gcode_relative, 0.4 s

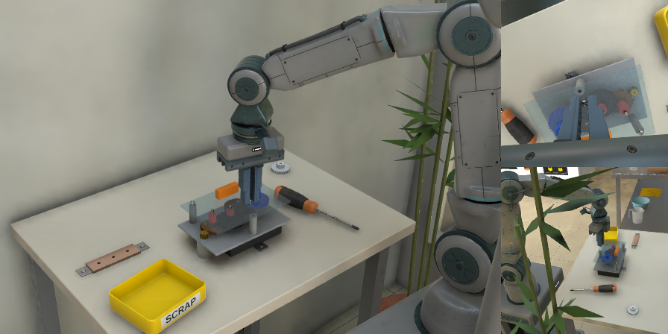R 393 232 974, 0 -1 -100, 21 98 -1, 8. Camera -422 875 1617, 68 -54 -49, -61 -79 2

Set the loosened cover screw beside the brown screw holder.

G91 G1 X37.9 Y56.2 Z5.8 A0.0 B-0.1 C-14.8 S0.0
